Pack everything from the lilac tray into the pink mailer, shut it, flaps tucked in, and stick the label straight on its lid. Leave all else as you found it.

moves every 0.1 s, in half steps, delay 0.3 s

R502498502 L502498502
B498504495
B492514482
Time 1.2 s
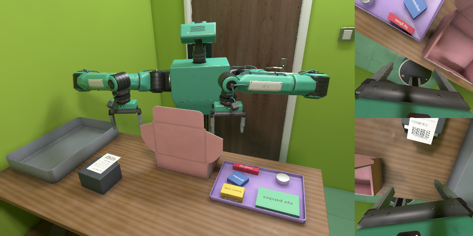C525 R436619483500600500401500510110e371578550 L544623473499600499401499511110e636582485

B485527465
B479539450
B475547440
B473551435
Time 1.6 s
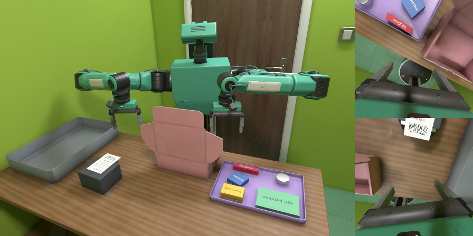C525 R435620488501600501401501514110e373578555 L543624473500600500401500514110e636582484

B474550436
B477544443
B482534455
B488522471
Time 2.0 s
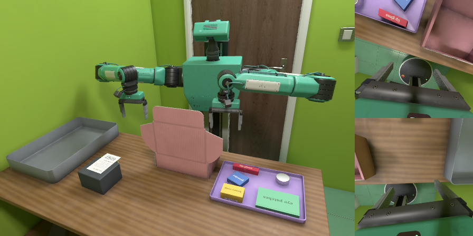C525 R440619514500600500405500531110e388578588 L544623481499600500405499531110e636582475

B495509488
hold
hold
hold
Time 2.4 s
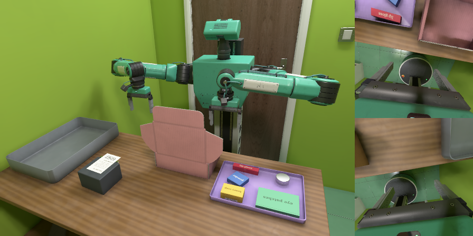C525 R445619530500600500409500542110e404579613 L544623485499600500409499542110e634582468

hold
hold
hold
hold
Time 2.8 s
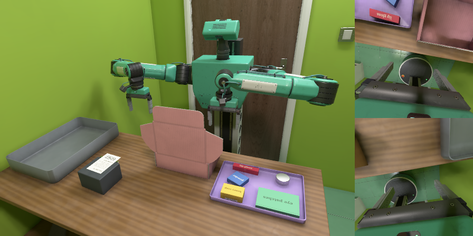C525 R444619530500600500409500542110e405579614 L543623485499600500409500542110e634582467

hold
hold
E500497
E502481
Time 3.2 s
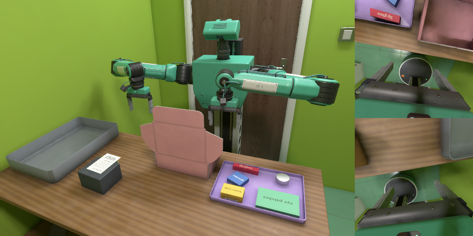C525 R444619530500600500409500542110e405578614 L543623485499600500409499542110e634582467

E505458
E507442
E507446
hold
hold
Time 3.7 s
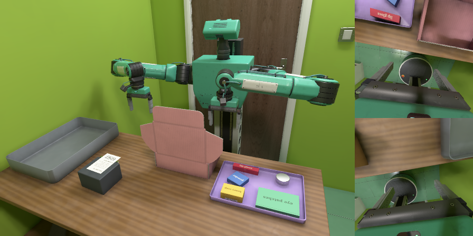C525 R445619530500600500409500542110e405578614 L544623485499600500409499542110e634582467

hold
hold
hold
hold
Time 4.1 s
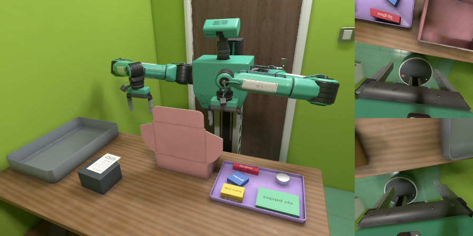C525 R445619530500600500409500542110e405578614 L544623485499600500409499542110e634582467

hold
R511496482493512494500 L513504472500516500500
R521490460484526485493 L525508440500532500500
R536480424476546471500 L536514411500546500500
R546470399470560459494 L541516398500554500496
R551458391470566450500 L542518390500560500500
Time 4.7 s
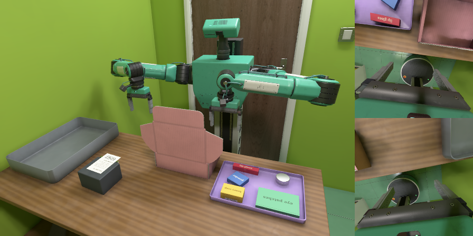C525 R446619527503600497412505547110e405579614 L545624481499600500413500549110e635582468

R554446393475564441495e502504471 L543516388500562500500
R561432404482556431500e503500472 L543514388500560500500
R565418413485548425495 L541514389500560500497
R559406418488546422500 L540512387500560500500e500504500
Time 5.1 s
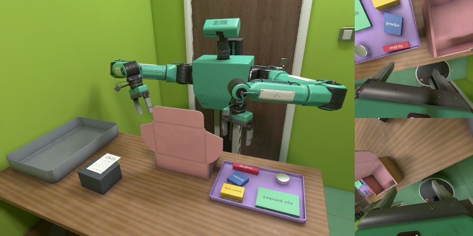C525 R455612506527592471446539575093e405580609 L553627458499600500439499579106e643588469

R546398417489544419494 L540510387498560501500e489500496
R528388417491542418500 L539508388498560501500e485502496
R513382417491540418494 L539508388498562501497
R490380416491542418500 L537508388498562501500
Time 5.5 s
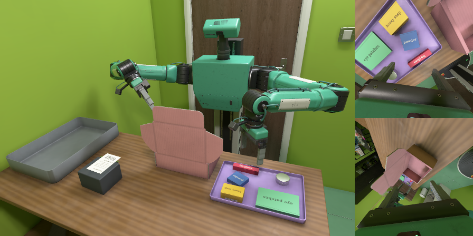C525 R468595487556565449503560580082e405580603 L561630434500600501479499598103e646590469

R469382418493542417495 L534512396498558501500
R448386420493542417500 L527522419497544499500
R430392424493544417494 L517530446497528499500
R411404431494546419500 L508528474498514501500
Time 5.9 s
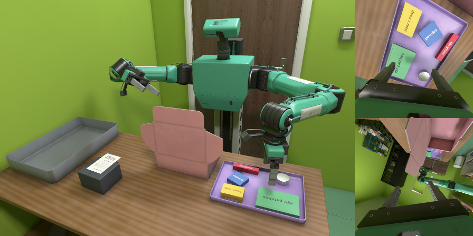C525 R468571469564525427559545567071e406583597 L569633410500600501524499597100e642591468

R396420436496548420494 L502520495498504501500
R384444443502550422500 L501510502
R378470450507550424495e534384493
R380506458518548428500
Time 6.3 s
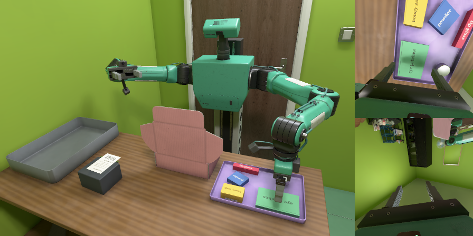C525 R452550453541490409591500541059e408581592 L573639399500600501541499591100e636593467

R387542466529544434495
R416554481532534446500
R448552493529524458500
R469552499528518465500
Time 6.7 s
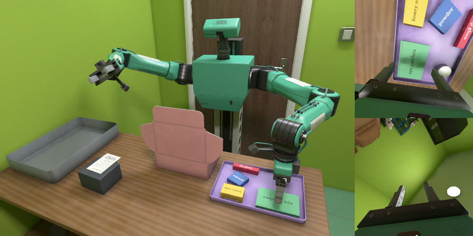C525 R427547442501487401586449507049e414559591 L573640399500600500541500591100e637594467

R471552500526516466496
R480544500522512472500e542462472
R493534503519506478500e519488480
R500528504514502483500e509498487
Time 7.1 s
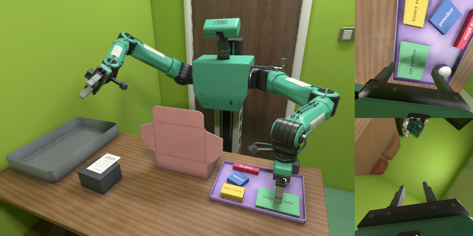C525 R416559440484510402566427482045e426540588 L572640399500600500541500591100e636594467

R503524507512502483500e508498488
R505524506512502483500e505500487
R504524505512502483500e502506486
R504526505513502485500e492516488
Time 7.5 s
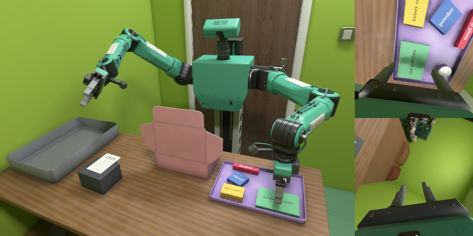C525 R414566440483525405552420470045e431535586 L572640399500600500541500591100e636594467

R507526506513502485500
R508526507514502483495
R525544515524500467500e455568492
R549566526540496444496e449586486
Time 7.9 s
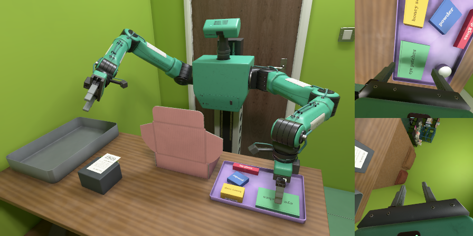C525 R415571440485536408543418461045e431536584 L573640399500600500541500591100e636594467

R570572538550494431500
R585558547552494427497
R578546554556504430500e499526470
R561538560561516437497e505520467
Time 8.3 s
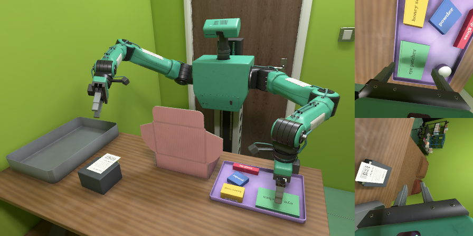C525 R422583444500558419517420443036e422547584 L573640399500600500541500591100e636594467

R552528566566522443500e506520464
R547520569571526448500e505526463
R538510559560522459500
R527502545545516473500
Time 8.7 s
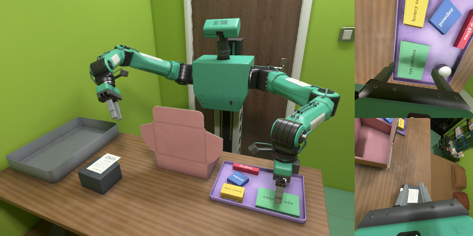C525 R437593455531579447479451415030e420554580 L573640399500600500541500591100e636594467

R518496529528510485500e504514480
R510496517516506492500e501520482
R504500509507502497500
hold
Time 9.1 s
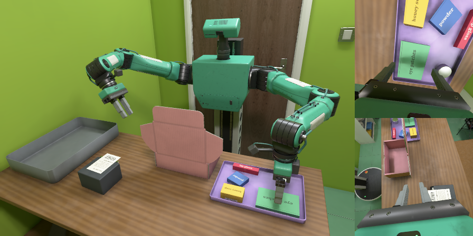C525 R444595466548584473459494409030e421558576 L572640399500600500541500591100e636594467

hold
R501498502500500500500
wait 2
L500496504
hold
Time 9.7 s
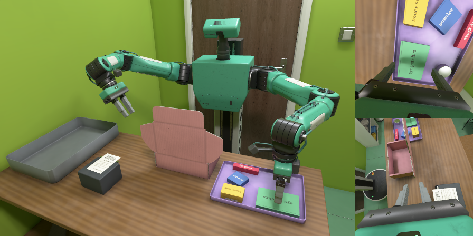C525 R445595467549584477458500409030e420560574 L572640399500600500541500591100e636594467

L502496504
hold
hold
L500520500
L502538499e493514499
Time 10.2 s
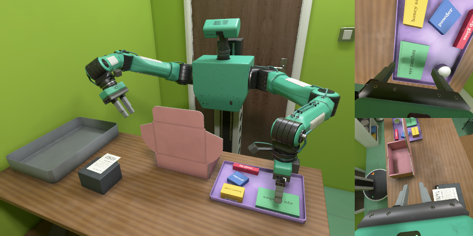C525 R445595467549584477458500409030e421560574 L573639400500600500541500591100e637594467

L502542499e493514499
L502534499
L501532502
L501528502
